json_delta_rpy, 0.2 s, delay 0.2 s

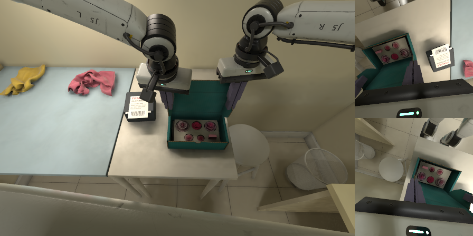R 495 -123 164, -3 -3 -100, -26 97 -2, 2. L 470 79 164, 22 1 -98, 5 100 2, 2. Base. Head 7 55. Camera 142 9 566, 57 7 -82, 13 -99 0

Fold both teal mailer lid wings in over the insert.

{"right": {"position": {"x": -14.5, "y": -0.6, "z": -10.3}, "rotation": {"roll": 1.8, "pitch": -9.0, "yaw": -2.6}, "grip": 0.00}, "left": {"position": {"x": -13.8, "y": -2.0, "z": -10.9}, "rotation": {"roll": -0.1, "pitch": -9.5, "yaw": 2.1}, "grip": 0.00}}
